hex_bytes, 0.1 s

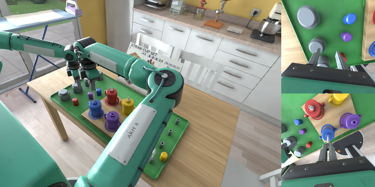R -189 494 561, 0 100 0, 58 0 -81, 7. L -332 622 732, 1 100 -1, 55 -1 -84, 48. Base. Camera 721, 7 67 74, 99 -10 0

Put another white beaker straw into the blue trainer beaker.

8048098E6800800800FFF8008008008008008008F8800800800
